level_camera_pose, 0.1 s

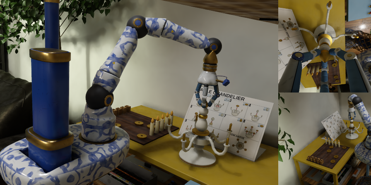R 315 314 1120, 0 100 0, -99 0 -15, 27, tips 0 -21 146, 20 11 146, -19 10 146. Base. Camera 582, 2 25 97, 100 -7 0
R579578530500600500401500485027t500500500i500500500m500500500 B500500500

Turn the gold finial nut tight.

R579579530500600500401500485031t500497500i501501500m499501500
